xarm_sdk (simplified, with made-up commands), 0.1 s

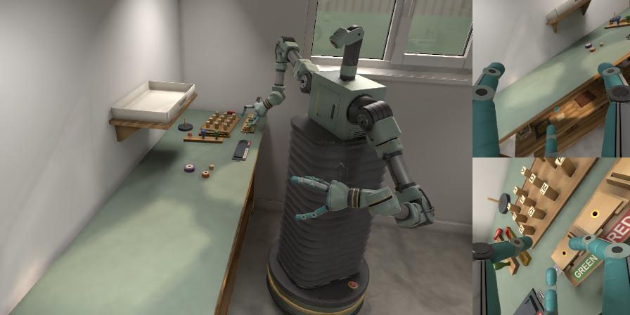R 191 -639 64, 63 -38 -68, -58 35 -73, 59, tips 0 -39 141, 32 18 140, -32 18 139. L 408 357 240, 68 -71 -18, -71 -70 4, 142, tips 0 82 147, 71 -41 147, -71 -41 147. Base. Camera 940 1152 875, -31 -82 -48, -94 35 2
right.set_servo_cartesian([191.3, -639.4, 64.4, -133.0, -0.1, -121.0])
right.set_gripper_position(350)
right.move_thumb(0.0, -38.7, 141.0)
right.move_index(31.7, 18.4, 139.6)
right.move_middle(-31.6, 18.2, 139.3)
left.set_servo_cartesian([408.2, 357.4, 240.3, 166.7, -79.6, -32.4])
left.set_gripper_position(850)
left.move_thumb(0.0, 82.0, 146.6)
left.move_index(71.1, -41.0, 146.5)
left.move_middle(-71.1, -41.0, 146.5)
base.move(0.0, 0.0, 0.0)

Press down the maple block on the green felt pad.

right.set_servo_cartesian([193.0, -640.6, 60.9, -134.4, 0.2, -121.1])
right.set_gripper_position(235)
right.move_thumb(0.0, -27.7, 132.0)
right.move_index(22.7, 13.4, 132.6)
right.move_middle(-22.6, 13.2, 132.3)
left.set_servo_cartesian([408.2, 357.5, 240.2, 167.0, -79.5, -32.7])
